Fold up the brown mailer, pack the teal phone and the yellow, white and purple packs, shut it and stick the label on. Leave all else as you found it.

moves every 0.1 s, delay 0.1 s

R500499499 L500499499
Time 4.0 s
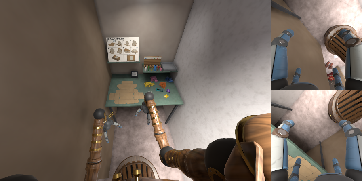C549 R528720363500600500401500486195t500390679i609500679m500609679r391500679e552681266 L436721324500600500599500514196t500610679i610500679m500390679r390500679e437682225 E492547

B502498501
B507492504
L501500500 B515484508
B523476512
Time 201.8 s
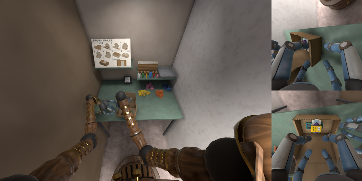C549 R475703377503594534435476572058t500461679i539500679m500539679r461500679e519673266 L440729379570571498446551433080t500550679i549500679m500451679r450500679e425668283 E492547

hold
hold
R501476498505500500500t500506500i494500500m500495500r506500500 L504504499
R501453499510500499500 L507508499
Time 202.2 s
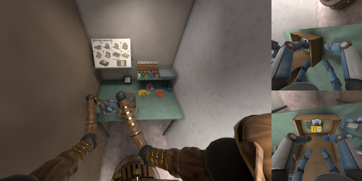C549 R475703377503594534435476572058t500461679i539500679m500539679r461500679e519673266 L440729379570571498446551433080t500550679i549500679m500451679r450500679e425668283 E492547

R502447507510500499500t500505500i494500500m500495500r506500500 L506509498
R503452519509500499500t500502499i498500499m500499499r502500499 L502508498
R504461533507500499500t500506498i492500497m500493498r508500497 L501504499501500507500m500500499
R504472543505500500500t500501500i499500500m500498500r501500500e473482523 L502501500501500514500m499502499
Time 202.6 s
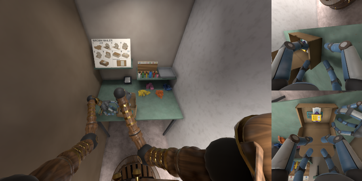C549 R476682382504588547434467568047t500468679i533500679m500534679r467500679e515672269 L441732380571571498446552433082t500550679i550497678m501449680r450500679e425668284 E492547

R505487545t500499501 L503499499501500517500i498505501
R505498540500500500500m500501501 L503499498502499516500
R504501524 L503501498501499511500i497506501m496504499
Li496506501m496504499
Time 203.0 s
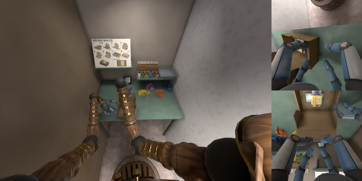C549 R477675400504587549434465567044t500469679i531500679m500532678r469500679e506664279 L441731380555583499437541434082t500550679i552497679m503448679r450500679e429670279 E492547

R500500499 Li496506501m495505499
Li496506501
Lm495505500
Li497507501
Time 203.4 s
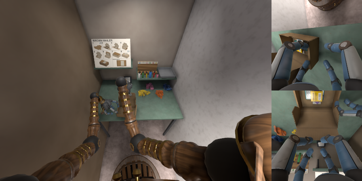C549 R477675402504587550434465566044t500468679i532500679m500532679r468500679e505663281 L441731380553585499436539434081t500550679i550498679m501449679r450500679e429670279 E492547

R501501500 Li497507500m495505499
R500501501
hold
Lm494505499
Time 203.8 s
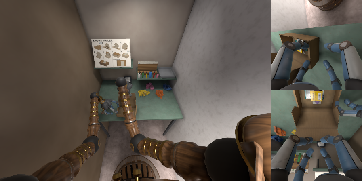C549 R477675403504587550434465566044t500468679i532500679m500532679r468500679e505663281 L441730380553585499436539434081t500550679i550499679m501450679r450500679e429670279 E492547

hold
Li496507501
R501503499t500505500i495500500m500495500r505500500
R501508498 Lm494505499
R501512497t500506500i495500500m500495500r506500500
R502513497t500506500i495500500m500495500r506500500 Lm494505499
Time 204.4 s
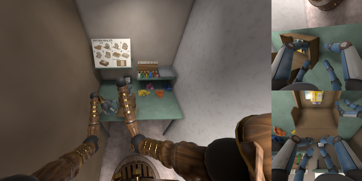C549 R477677403504587550434465566037t500472679i529500679m500529679r472500679e506664280 L441730380553585499436539434080t500550679i550499679m501450679r450500679e429670279 E492547

R502513498t500506500i495500500m500495500r506500500
R501513498t500506500i494500500m500495500r506500500 Li497508500
R500510498t500506500i494500500m500495500r506500500
R500505498t500506500i494500500m500495500r506500500 Lm493505499
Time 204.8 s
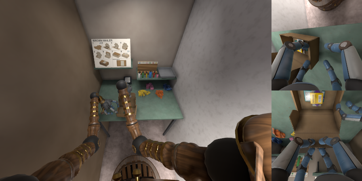C549 R477683402504587550434465567024t500479679i523500679m500523679r478500679e509666278 L441730380553585498436539434080t500550679i550500679m501450679r450500679e429670280 E492547

Rt500506500i494500500m500495500r506500500
Rt500502499i498500499m500498499r503500498
Rt500505496i492500495m500492495r510499494 Lm493505498
Rt500509493i486500491m500485491r516499490
